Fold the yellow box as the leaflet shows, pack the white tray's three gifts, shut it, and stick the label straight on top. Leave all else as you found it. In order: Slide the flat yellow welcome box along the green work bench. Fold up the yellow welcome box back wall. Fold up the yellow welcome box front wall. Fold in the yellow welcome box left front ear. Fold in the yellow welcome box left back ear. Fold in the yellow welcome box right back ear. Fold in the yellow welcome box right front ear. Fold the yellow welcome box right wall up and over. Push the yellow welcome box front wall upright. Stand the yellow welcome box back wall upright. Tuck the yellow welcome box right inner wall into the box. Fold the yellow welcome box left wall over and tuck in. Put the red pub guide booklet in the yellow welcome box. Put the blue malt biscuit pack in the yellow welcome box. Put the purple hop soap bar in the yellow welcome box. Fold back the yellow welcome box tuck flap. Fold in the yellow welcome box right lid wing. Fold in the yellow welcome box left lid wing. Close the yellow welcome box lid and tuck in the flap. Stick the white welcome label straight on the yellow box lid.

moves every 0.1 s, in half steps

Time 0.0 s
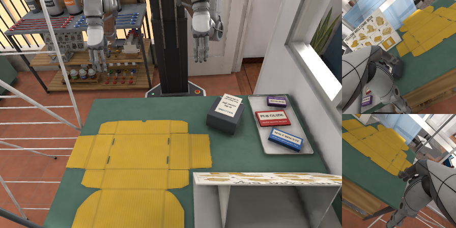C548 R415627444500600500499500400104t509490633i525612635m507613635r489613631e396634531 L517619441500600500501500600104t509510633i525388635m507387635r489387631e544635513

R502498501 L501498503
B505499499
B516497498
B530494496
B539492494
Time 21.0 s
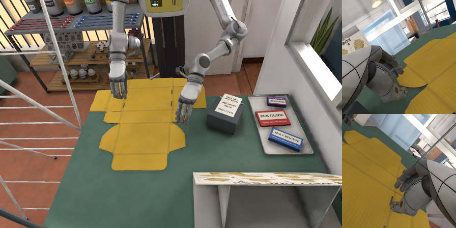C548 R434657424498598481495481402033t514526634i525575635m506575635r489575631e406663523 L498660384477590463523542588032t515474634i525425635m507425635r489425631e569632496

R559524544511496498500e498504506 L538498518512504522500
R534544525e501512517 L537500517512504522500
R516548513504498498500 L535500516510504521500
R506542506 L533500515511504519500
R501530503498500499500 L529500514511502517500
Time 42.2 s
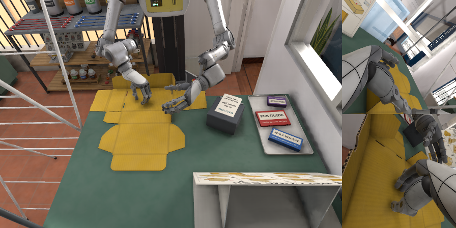C548 R450668423489597476589499455032t515527634i525575635m506574635r489575631e393652514 L482645399401515504504500600104t509510633i525388635m507387635r489387632e559650507

Ri501504502 L499538494
L499536497
L500532500
R494524501i501505502 L500522514
L501510534
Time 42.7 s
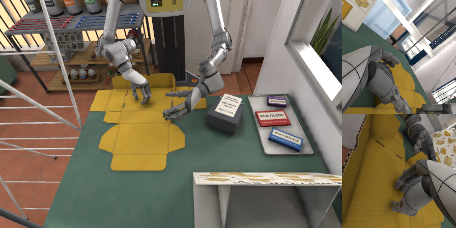C548 R450668423490597476589498455031t515527634i525574635m506574635r489575631e393652514 L482654400401514504504500600104t509510633i525388635m507387635r489387632e557652508

L501492542
L500476536
Ri501505502 L499468531503500499500
L501468532507500500500r500504501
Ri501506502 L500470536509500501500
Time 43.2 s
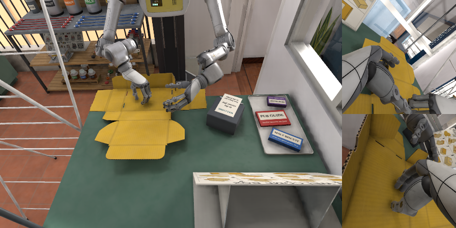C548 R450668423490597476589498455031t515527634i524574635m506574635r489575631e393652514 L483649408401515503503499600104t509510633i525388635m507387635r488382630e563657515

L501474539509502501500r500507502
Ri502507502 L499480540510502499500r499510503
L499486540510500499500r499511503
L500492543509500501500r498512504
L500498543r497512503
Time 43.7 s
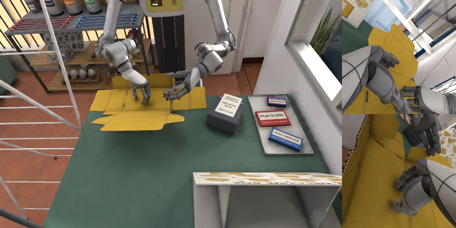C548 R450668423490597476589498455031t515527634i525574635m506574635r489575631e393652514 L483642419401514504503492600104t509510633i525388635m507387635r491384630e566661521

L500506543r496511503
Ri502507502 L500512543
L500516543r495506502
L499520540
L499524531r495502501
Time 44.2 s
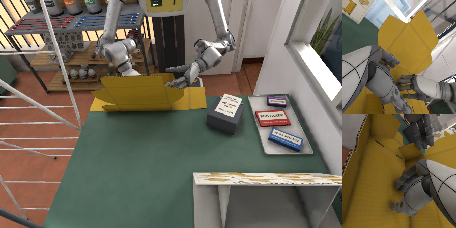C548 R450667423490597476589498454031t515527634i525574636m506574635r489575631e393652514 L483644430401514504503492600104t509510633i525388635m507387635r490393633e568666530

L499526516r495500500
L499526504506502499500r495498500
Ri502507501 L500526500r495494499
L499524497r494490498
Lr493488498
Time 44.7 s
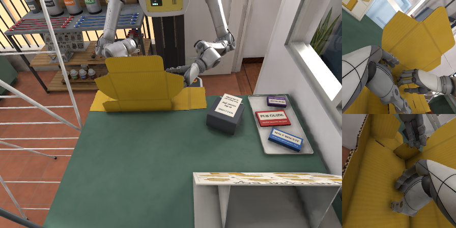C548 R449668423489596476589498454032t515527634i525575636m506574635r489575631e393652514 L483647433401514505504492600104t509510633i525388635m507387635r492399634e569667533

Lr492485497
Lr491483496
Lr491481496
L498506492r490480495
Ri502505501 L496492492r489478494
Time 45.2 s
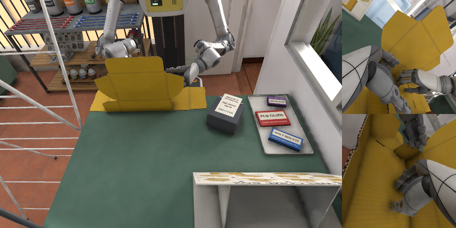C548 R449668423489596476589498454032t515527634i525576635m506574635r489575631e393652514 L483647434401515505504492600104t509510633i525388635m507387635r492396634e568667533

L496486485506500502500r488480493
L497488476r487485494
Ri502506502 L498494467
Ri502506502 L497498462r490495498
L497500457r490498499
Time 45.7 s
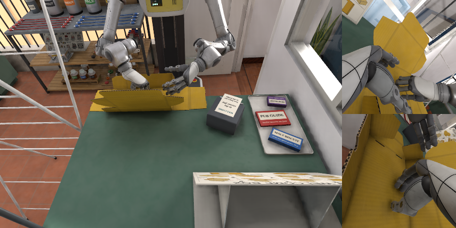C548 R450668423489597476589498454032t515527634i525575635m506574635r489575631e393652514 L482642427401514505504493600104t509510633i525388635m507387635r487376627e567664526

L498504453r491501500
L498510453504498501500r492503501
L498514453503498499500r493504502
R494524501 L497514457501500498500r494505502
L497510465r496507503
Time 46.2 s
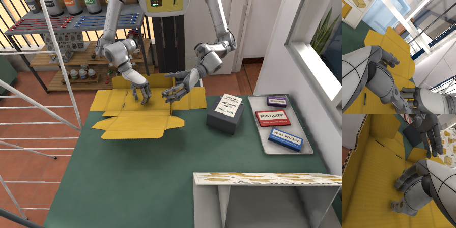C548 R450668423489597476589498454031t515527634i525575635m506574635r489575631e393652514 L482642417401514505504494600104t509510633i525388635m507387635r485377628e565659518

L498506477r496509504
Ri501507502 Lr497509503
L499504497502498501500r498508503
Ri501507502 Lr498507502
Ri501507502 Lr499505501
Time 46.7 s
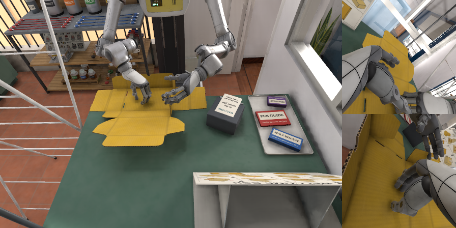C548 R450668423489597476589498454032t515527634i525575635m506574635r489575631e393652514 L482642413401514504504495600104t509510633i525388635m507387635r484387632e564657516

Ri501507502 Lr499504501
Ri502507502 Lr500502500
Ri502507502 Lt499506498r499499500
Ri502507502
Lr497499500
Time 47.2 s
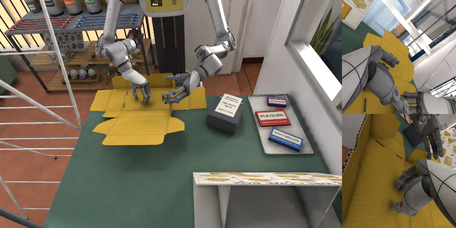C548 R450668423490597476589498455032t515527634i525575635m506574635r489575631e393652514 L482642413401514504503494600104t508514632i525388635m507387635r485387632e564658516

Ri501507502 Lr496501500
Lr495502501
Lr495504501
Lr496506501
Ri502507502 Lr497507501
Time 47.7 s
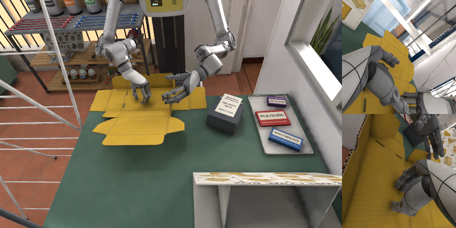C548 R450668423490597476589498455032t515527634i525575635m506574635r489575631e393652514 L482642413401514504503495600104t508516631i525388635m507387635r483389632e564657516

Lr498507501
Lr499505501
Lr499502501
Ri502507502 Lr499499501
Lr498496500
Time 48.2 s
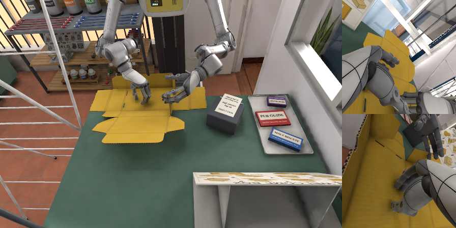C548 R450668423490597476589498455031t515527634i525574636m506574635r489575631e393652514 L482642413401514504503495600104t508516631i525388635m507387635r485390633e564658516

L498502496r497495499
L498496489r497495499
L499496480r497498499
L499498476r499502500
L499508480498500499500r504503500
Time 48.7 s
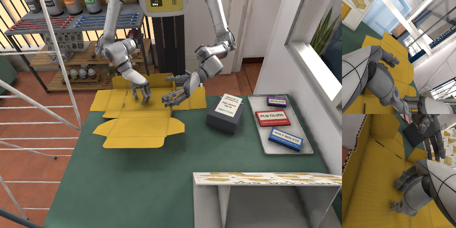C548 R450667423490597476589498454031t515527634i525574636m506574635r489575631e393652514 L482642409401514505504493600104t508516631i525388635m507387635r482386632e563655513

Ri501508501 L499516487r505502500
L501518496497500501500r505500500
hold
L500504500
Lr501500500
Ri502508502
hold
Lt500502499
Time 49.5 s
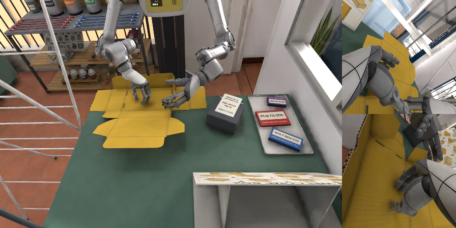C548 R450668423490597476589498455032t515527634i525575635m506574635r489575631e393652514 L482645408401514504504495600104t508516631i525388635m507387635r489387632e563655513

Lt499505498
hold
hold
hold
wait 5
L502510494498500499500
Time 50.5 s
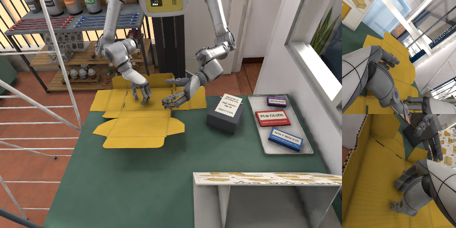C548 R450668423490597476589498455032t515527634i525575635m506574635r489575631e393652514 L482645408401514504504495600104t507521629i525388635m507387635r489387632e563655513

L503520488496500499500
L503522492
L501518503
Ri501508502 L500508514
L500498522503500499500
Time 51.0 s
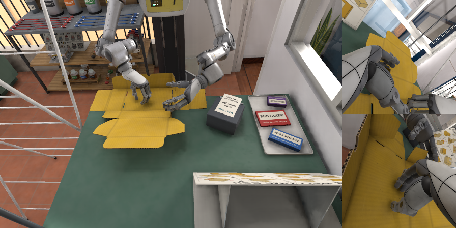C548 R450668423490597476589498455032t515527634i525575635m506574635r489575631e393652514 L483649408401514504504497600104t507521629i525388635m507387635r489386632e562656514

Ri501508502 L499488526506500499500
Ri501508502 L502484530507500500500r500501500
Ri501508503 L501482534509500501500r499503500
L500484536509500501500r498505500
L499488540r497505501
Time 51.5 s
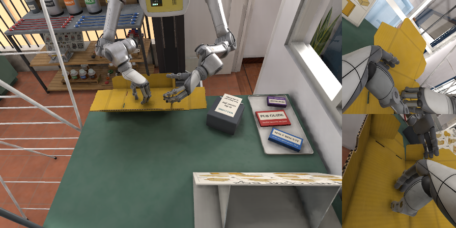C548 R450667423490597476589498455031t515527634i524574636m506574635r489575631e393652514 L483644417401514504503491600104t507521629i525388635m507387635r489387630e565659519

L500494543503502499500r497505502
Ri502509501 L500502543503502499500r497504502
L500506543r497502502
L501510539r498500502
Ri502509501 L501514534r499499501
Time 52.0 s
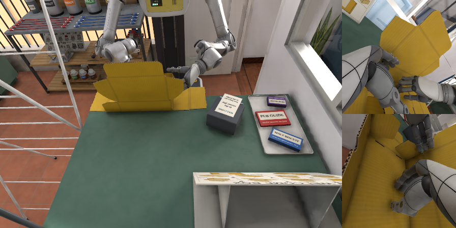C548 R450667423490597476589498455032t515527634i525575636m506574635r489575631e393652514 L483644428401515505503491600104t507521629i525388635m507387635r488386632e568664527

L499518523r500499500
L498522513r500500499
L498524506r499498498
L499524502r496497497
Lr491497497
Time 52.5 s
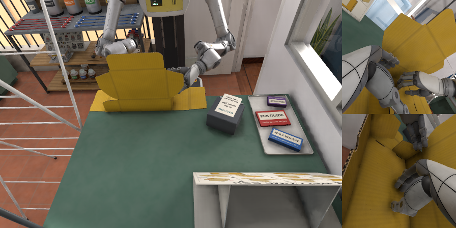C548 R449668423489597476589499454032t515527634i525576635m506574635r489575631e393652514 L483647431401515505504493600104t507521629i525388635m508387635r494387630e569666531

L499516497r490498498
Lr490498500
Ri502507501 Lr490499502
R496520499 Lr490503504
R496498499i502507502 Lr490505504
R494470501502502504500i502506502 Lr490504504
R483444503501512498500 Lr490501502
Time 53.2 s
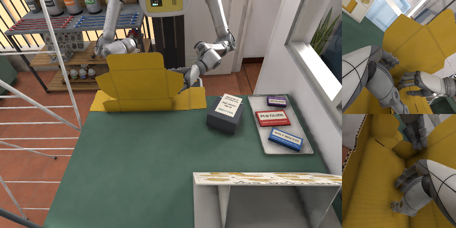C548 R449667423488597477589500454034t515527634i526580637m506574635r489575631e392651513 L484647430401515504503494600104t507521629i525388635m507387635r494390632e569666531

R466432508500524493500i499496499 Lr490497500
R448454513500540486500i498494498 Lr489494497
R435480515499552480500i498494498 Lr489493496
R428496515498558477500 Lr489493496
R425500515499560476500i500499500e507546550 Lr489493496
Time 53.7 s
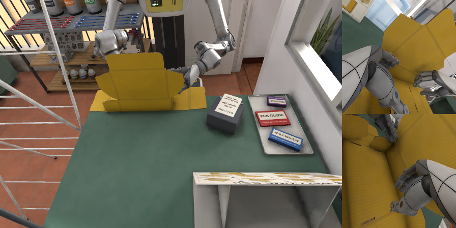C548 R437656426493598480569490428032t515527634i525575635m506574635r489575631e388655520 L483647431401515504503494600104t507521629i525388635m507386635r494387630e569667531

R425502515499560476500
R429502513498562477500 Lm499501500r489493499
R429502513500562478500 Lr490498502
R432502512500560478500 Lr490503504
R434504509500560478500 Lr490506504
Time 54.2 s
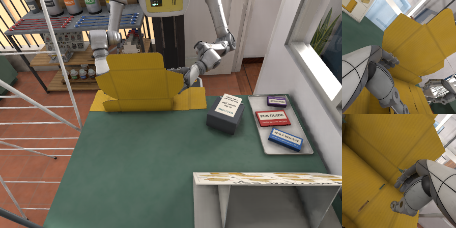C548 R416655430506598480512479403032t515527634i525575635m506574635r489575631e393665530 L483647431401515504503494600104t507521629i525388635m507387635r494386631e569667531

R437508501500556478500 Lr490505504
R442520486499536487500 Lr490503503
R447532475 Lr490502501
R467524481 Lr490501499
R488510492 Lr489495497
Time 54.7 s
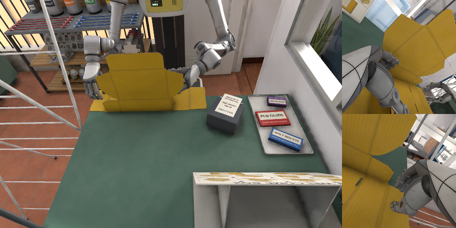C548 R403660426511597478483480404032t515527634i525575635m506574635r489575631e395667533 L484647430401515504503494600104t507521629i525388635m507387635r494388633e569666531

Lr489494496
Lr489494496
Lr489495498
Lr489495500
R499502497 Lr490500503
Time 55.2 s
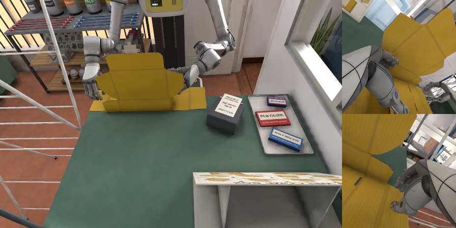C548 R403661426510597477484479404032t515527634i525575635m506574635r489575631e395667533 L483647431401515504504494600104t507521629i525388635m507387635r493386629e569667531

R501502496 Lr490504504
Lr490506504
Lr490505504
Lr490503502
Lr490502501
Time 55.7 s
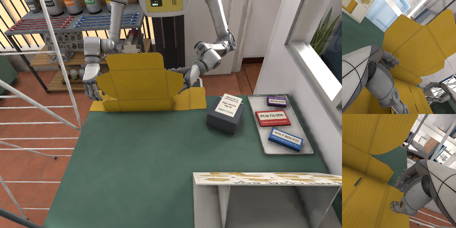C548 R403661425510597477484479404032t515527634i525575635m506574635r489575631e395667533 L484647430401515504503494600104t507521629i525388635m507387635r494388633e569666531

R499500490 Lr490499498
R496502466500502500500 Lr489495497
R498502441 Lr489494496
R507504425 Lr489495497
R520504437 Lr489496499
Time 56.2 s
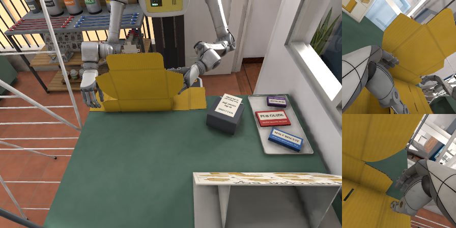C548 R404662413510597478483480404032t515527634i525575635m506574635r489575631e396662525 L483648431401515504503494600104t507521629i525388635m507387635r493387629e569667531

R537502469 Lr490496501
R543500507498500499500 Lr490501503
R532498538499496494500 Lr490503504
R519498558497494493500
R522498565496492495500
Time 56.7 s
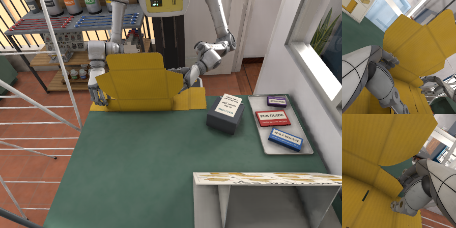C548 R412661419514596476485478404032t515527634i525576635m506575635r489575631e400665527 L484648430401515504503494600104t507521629i525388635m507387635r494387632e569667531

R536500562494492498500 Lr490502501
R551500550487492501500i500498500 Lr490502500
R561502538482494502500e518528548 L499514502r490498498
R569502522482496502500e506520538 Lr489496497
R570502503483498501500e503510524 Lr489496497
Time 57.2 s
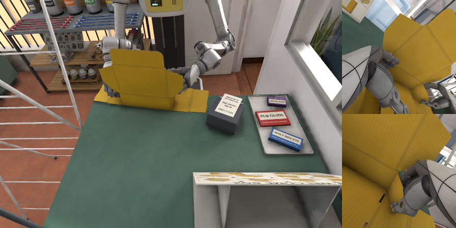C548 R423661429514593465489467406033t515526634i523576635m506575635r489575631e403673540 L484647431401515504503494600104t507521629i525388635m507387635r493386630e569667531

R571504487481500499500i502498500e503504509
R564504476484500499500i502498500e505500496 Lr490501502
R554504469490498501500e496490478 Lr490507505
R550502464i504498500e493484467 Lr490507505
R545502465t500502501i506496500 Lr490508505
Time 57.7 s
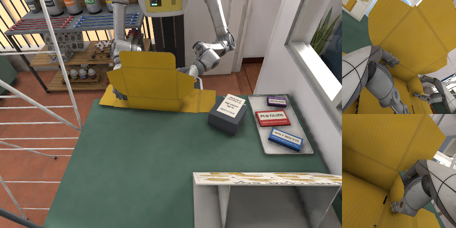C548 R435661423513589455485457411034t515527634i521577636m506575635r489575631e403672538 L482649431401516505503492600104t507521629i525388635m506387635r484390633e568667531

R536502471i506495500 L506504499r496505503
R526498479i506494499 L504490501r503501501
R512498496 L503482502r510496497
R493498522 L501478503r510492495
R472498542500498500500t500500499i501500500 L498482503r505495497
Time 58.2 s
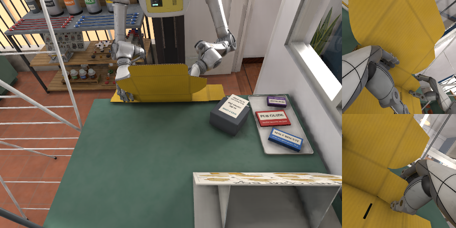C548 R439662422513589456488457410030t515527635i527572635m506575635r489575631e404671536 L484646431401514505504490599104t507521629i525388635m506388635r491386631e569666531

R452498547506498499500 Lr499499499
R440498539512496501500t500500499i500501500 Lm500499500r497501501
R434498523517496499500i499501500 Lm500498499
R436498510518498498500i498501500 Lm500499500
R448496499516500498500i498501500
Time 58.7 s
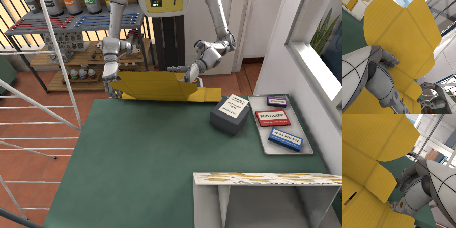C548 R424662429515593466490467406031t515527634i527574635m506575635r489575631e392670540 L483646431401514505504490599104t507521629i525388635m506387635r489387632e569666530

R465486498510502499500 L501502503m500501500
R481464507e477480480 L501508503
R489450527503500502500e476482486 L501514503
R491448554506498502500 L501516503
R491462575509498501500 L501512503
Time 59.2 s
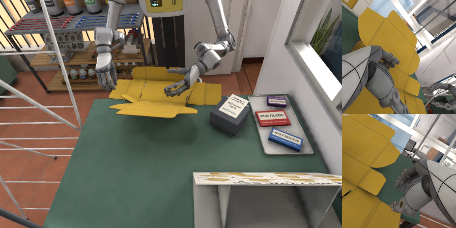C548 R418652436515595472490473404032t515527634i525574635m506575635r489575631e385666537 L483649431401514505504490599104t507521629i525388635m506388635r489387632e569666531

R491484590511496502500
R491500597513496502500 L500500500
R491506600513496502500
R493508594513498502500
R495506583513498502500
